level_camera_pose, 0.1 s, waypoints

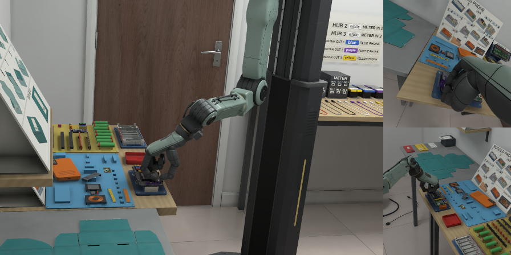R -48 672 1607, 0 99 -12, -100 0 1, 0, tips 22 43 129, 25 68 130, 8 53 76, -13 51 68. Camera 705, 3 29 96, 100 -9 0
R488668652500599488400500501000t500500500i500500500m500500500r500500500

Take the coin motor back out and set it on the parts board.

R488669652t501504498i501497498m500500501
